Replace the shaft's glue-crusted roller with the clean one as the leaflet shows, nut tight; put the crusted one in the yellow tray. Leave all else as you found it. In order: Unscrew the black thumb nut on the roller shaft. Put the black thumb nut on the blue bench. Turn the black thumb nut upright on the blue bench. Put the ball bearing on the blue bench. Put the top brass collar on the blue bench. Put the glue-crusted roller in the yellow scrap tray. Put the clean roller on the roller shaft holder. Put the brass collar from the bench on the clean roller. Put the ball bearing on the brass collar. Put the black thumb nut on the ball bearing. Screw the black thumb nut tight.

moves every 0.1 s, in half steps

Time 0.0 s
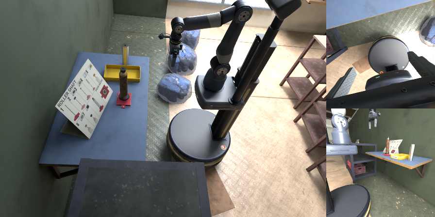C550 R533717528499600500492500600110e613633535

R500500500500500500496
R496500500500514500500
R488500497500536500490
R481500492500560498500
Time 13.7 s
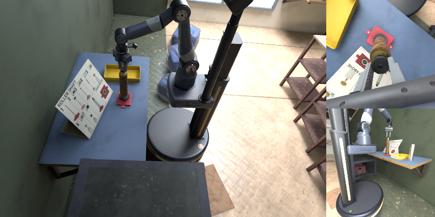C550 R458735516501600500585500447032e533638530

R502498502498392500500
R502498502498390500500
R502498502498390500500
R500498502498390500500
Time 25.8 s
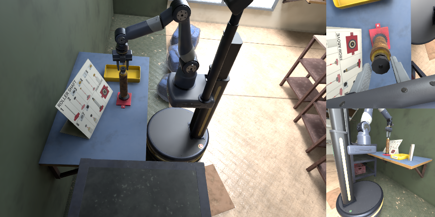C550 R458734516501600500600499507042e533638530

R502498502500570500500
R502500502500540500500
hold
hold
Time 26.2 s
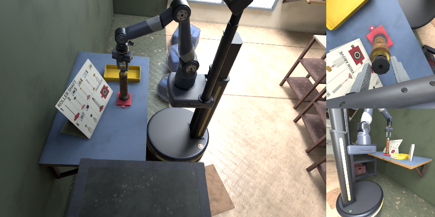C550 R459734517501600500596499473042e533638530

R500498500500500500460
R500498500500500500460
R502498500500500500463
hold
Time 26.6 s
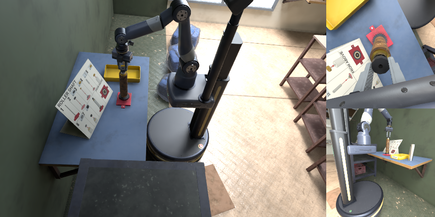C550 R459734516501600500596499473032e533638530

R502500502500492500500
R502500502500454500500
R502500502500414500500
R502500502498396500500
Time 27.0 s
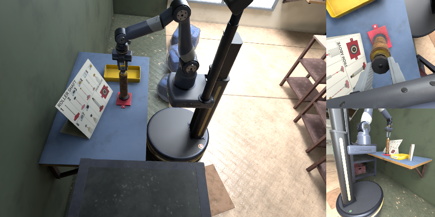C550 R459734516501600501600499507032e533638530

R502500502498392500500
R502498502498390500500
R502498502498390500500
R500498502498392500500
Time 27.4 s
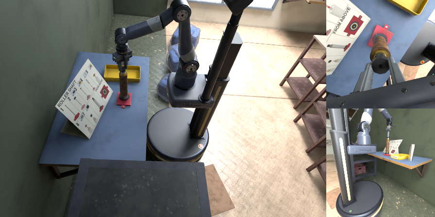C550 R459734516500600501570499571032e533638530

R500498502498390500500
R500498502498390500500
R500498502498390500500
R500498502498390500500
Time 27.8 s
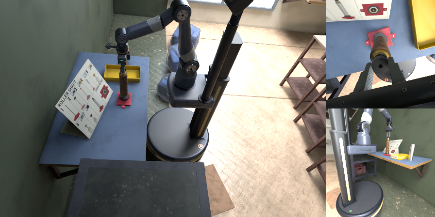C550 R459734517500600501484499599032e533638530

R500498500498390500500
R500498500498390500500
R500498500498390500500
R500498500498388500500
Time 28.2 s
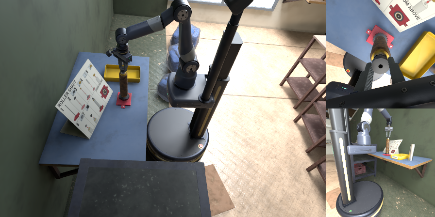C550 R459734517499600501416499554032e533638530

R500498500498392498500
R500498500498390498500
R502498500498390498500
R502498500498390498500
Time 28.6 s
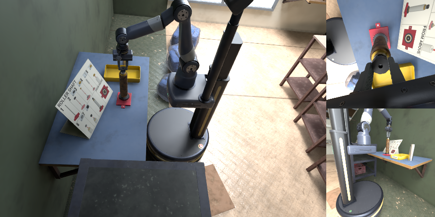C550 R458734517499600500403499474032e534638530

R502498500498390498500
R502498500498388498500
R502498500498392498500
R502498500498408498500
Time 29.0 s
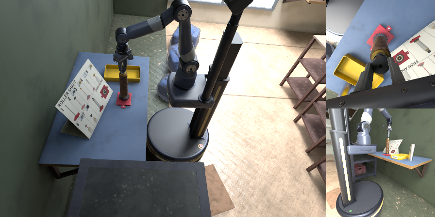C550 R458734517499600500453499412032e534638530

R502498500500428498510
R502498500500460498500
hold
hold
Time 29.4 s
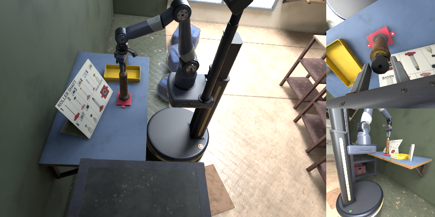C550 R459734516500600500485500401042e533638530

R500500502500500500500
hold
hold
hold
R502500500500544500500
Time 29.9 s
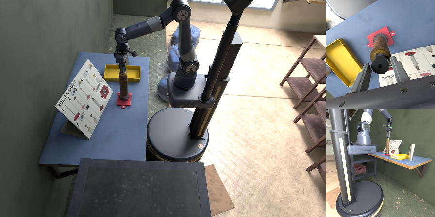C550 R458734516500600500481500402042e533638530

R502500500500590500500
R502500502500606500500
R502498502500610500500
R502498502500610500500
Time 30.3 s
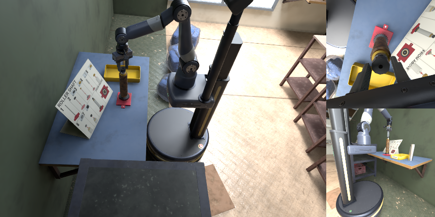C550 R459734516500600499416499446042e533638530

R500500500502610500500
R500500500502610500500
R502498500500610500500
R502498502500612500500
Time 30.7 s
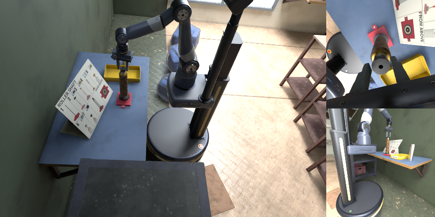C550 R459734516499600500401499516042e533638530

R502500502500610500500
R500500502500612500500
R502498502500608500500
R502498500500608500500
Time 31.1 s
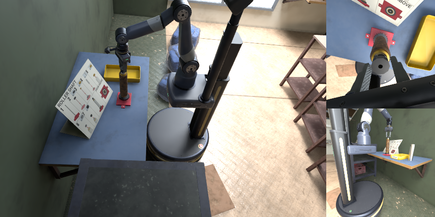C550 R459734517499600500455499589042e533638530

R502500500500610500500
R500500502500608498500
R500500502500612498500
R502498500502610500500
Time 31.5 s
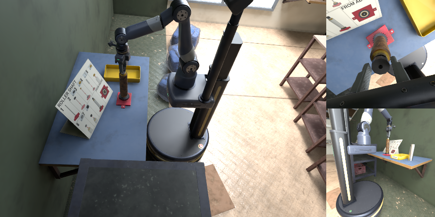C550 R458734517500600500536499593042e533638530

R502498500502608500500
R502498500500610500500
R500500502500610500500
R502500502500612500500
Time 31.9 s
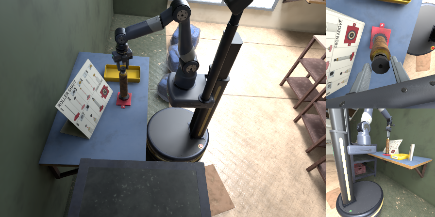C550 R459734516501600500593499537042e533638530

R502500502500608500500
R502498500502592500500
R500498500502570500500
R500500500500538500500
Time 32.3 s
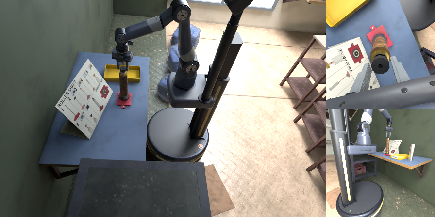C550 R459734516501600500598499479042e533638530

R502500502500514500500
hold
R502498500500500502460
R500498500500500502460
